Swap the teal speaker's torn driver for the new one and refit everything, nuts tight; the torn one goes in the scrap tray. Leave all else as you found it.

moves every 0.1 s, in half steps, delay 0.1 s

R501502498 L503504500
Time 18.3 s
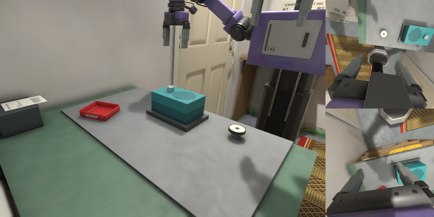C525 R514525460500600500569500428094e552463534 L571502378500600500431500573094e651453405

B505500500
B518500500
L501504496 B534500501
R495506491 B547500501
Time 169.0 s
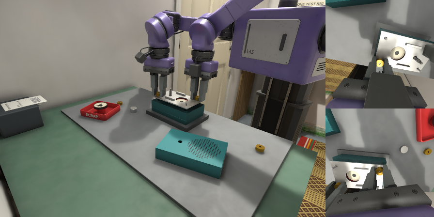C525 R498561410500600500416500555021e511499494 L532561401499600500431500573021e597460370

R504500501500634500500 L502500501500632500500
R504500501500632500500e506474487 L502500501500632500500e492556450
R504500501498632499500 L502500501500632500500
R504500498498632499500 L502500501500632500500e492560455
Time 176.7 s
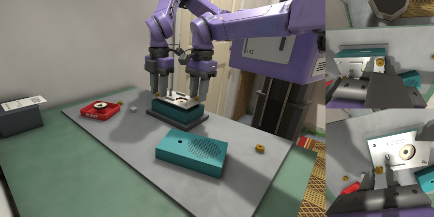C525 R499559410500600500573500431031e521472485 L532560401500600500555500417032e595494346

R443458529500472500500 L547450448500472500500
R418480542500464500500e475538528 L566468424500462500500
R404510549500460500500 L575494409500460500500
R399536550500460500500 L579516404501458498500
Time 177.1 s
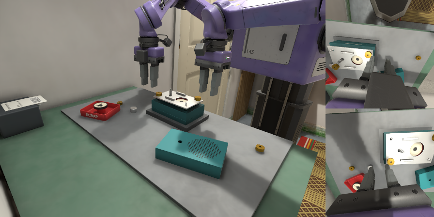C525 R485554416500600500585499448031e518475491 L542552389499600500571501430032e608489337

R399544550502460501500 L580528403501458498500e601516445
R406548547500462503500 L579534404501458498500e600526452
R414546544500464503500 L581538406498458499500e602530459
R427542537499468502500 L577542410498460499500e596530469
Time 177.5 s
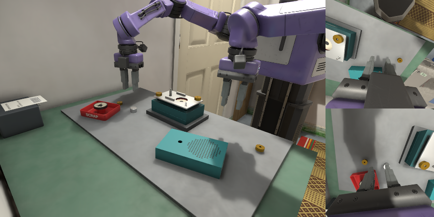C525 R469561423500600500595499467031e515483493 L554556374499600501585501448032e623491329

R442536531500474500500 L572546417498462499500e589530479
R461526520499482502500 L560544428500466497500e577530484
R477518512500482503500 L549540445500472497500
R492508507500450503500 L533532465500480500500
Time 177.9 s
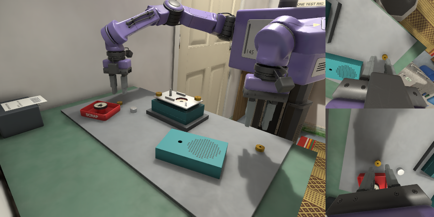C525 R459567428501600500598499482031e512491492 L565564360499600500595501469032e641496324

R500502503500412503500 L519524479500482500500
R503502502500386500500e495530496 L509514492500458500500
R503502502500376500500 L504506498498426499500
R502502501500374500500 L502502501500402500500
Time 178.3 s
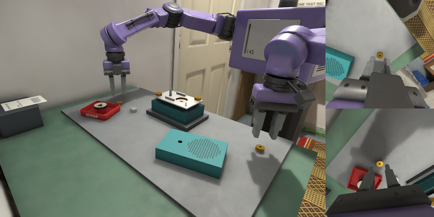C525 R458568429500600500593500536031e512493493 L569568356500600500599500489032e647499324

R503500500499374502500e497528495 L502500501500394500500e489488501
R504500501499374502500 L503500500500394500500
R504500501499374502500 L503502500500394500500
R503500502502374501500e498528493 L502500501500394500500e488486503
